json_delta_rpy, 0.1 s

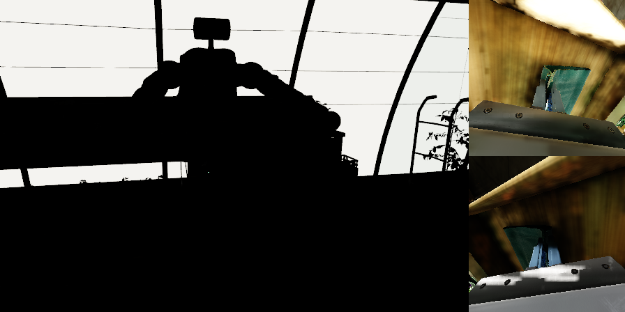R 499 -81 711, 50 -1 -87, -86 1 -50, 7. L 501 163 712, 50 0 -87, 87 -1 50, 7. Base. Camera 2051 -315 1282, -95 22 -23, 22 97 1

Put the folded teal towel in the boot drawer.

{"right": {"position": {"x": -5.3, "y": -0.2, "z": -2.0}, "rotation": {"roll": 0.0, "pitch": 1.1, "yaw": 0.0}, "grip": 0.05}, "left": {"position": {"x": -5.8, "y": 0.2, "z": -2.1}, "rotation": {"roll": 0.0, "pitch": 1.1, "yaw": 0.0}, "grip": 0.05}}
